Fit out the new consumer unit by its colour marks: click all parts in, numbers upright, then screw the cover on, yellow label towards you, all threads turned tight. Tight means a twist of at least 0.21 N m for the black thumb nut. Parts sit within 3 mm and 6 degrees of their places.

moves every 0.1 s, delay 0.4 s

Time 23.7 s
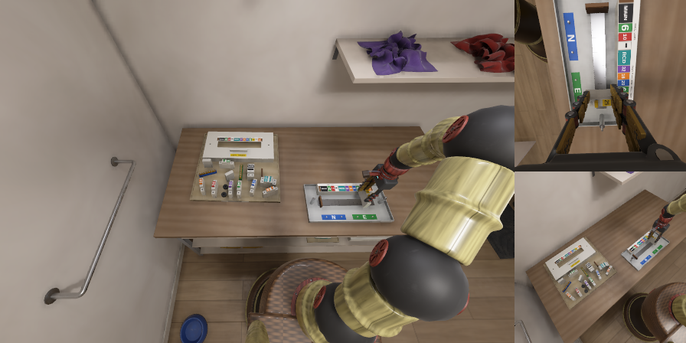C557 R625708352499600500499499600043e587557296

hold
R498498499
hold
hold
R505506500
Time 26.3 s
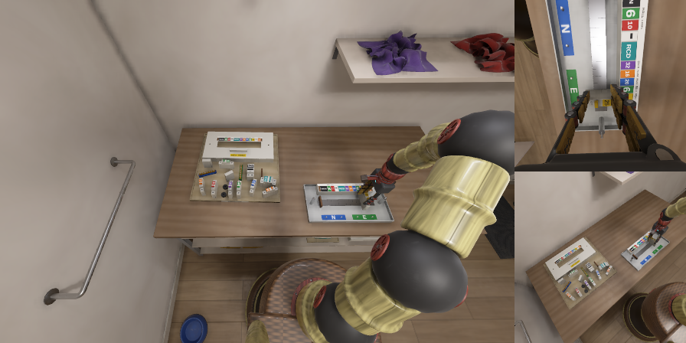C557 R628716351500600500499500600046e590562299

hold
hold
hold
hold
R492490502500498500500
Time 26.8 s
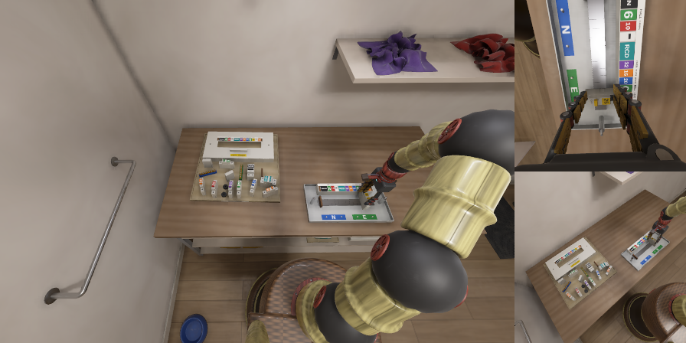C557 R628715352500600500499500600056e590561299

R484481504500496500500
R470477509500492500500
R457481513500489500500
R445488518500486500500
R439495520500485500500
R436499520500484500500
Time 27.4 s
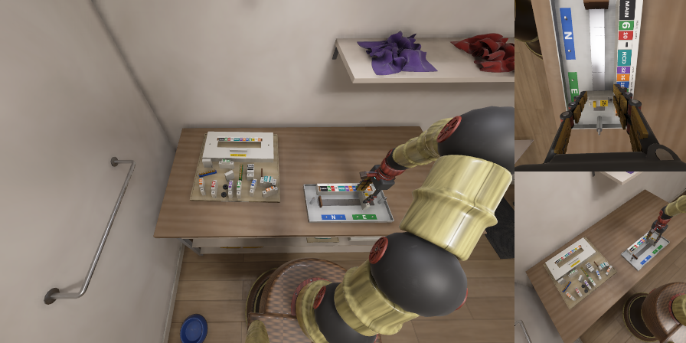C557 R622709354500600500494500600056e585558298

R436499520500484501500
R436499520500483501500
R437498521501483501500
R437499521501484501500
R437498521500484501500
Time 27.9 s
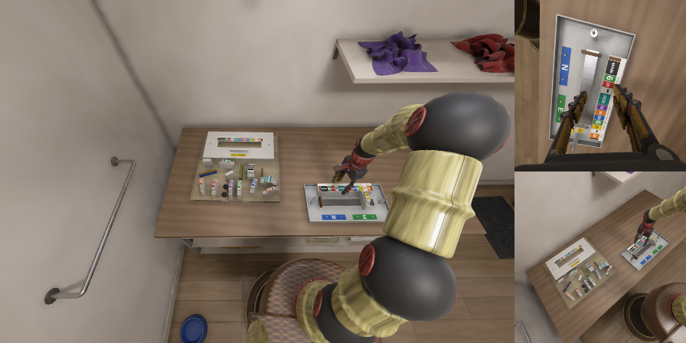C557 R595707363501600500470501595056e573555300

R437499520500484501500
R437499521500484501500
R437499521501484502500
R437499521501483502500
R438498520500483501500
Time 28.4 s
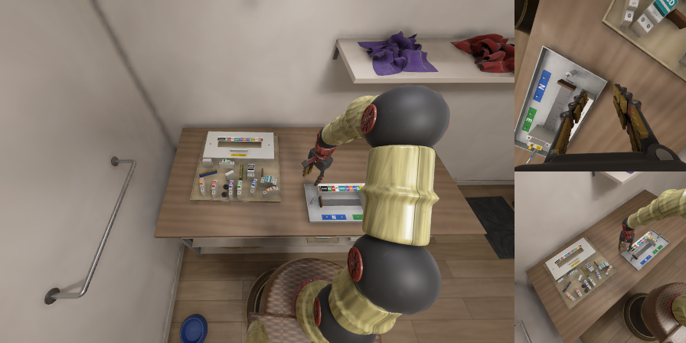C557 R563706374501600499444501583056e557555306

R438498521500484501500
R437499521500484501500
R437500521501484502500
R438499521501484502500
R439499521500483501500
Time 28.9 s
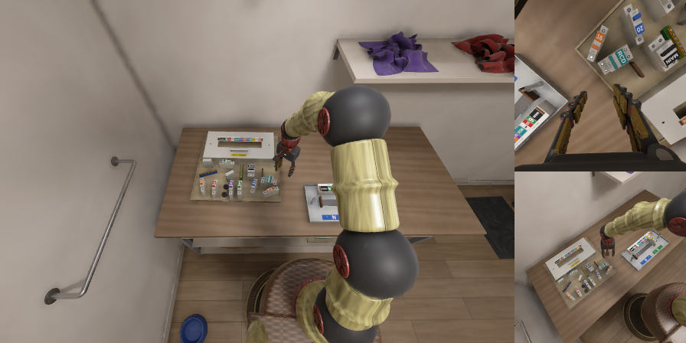C557 R531706385501600499422501563056e541560311

R438500521500483501500
R437500521501484501500
R438500521501484501500
R439500520501484501500
R444500518500485501500
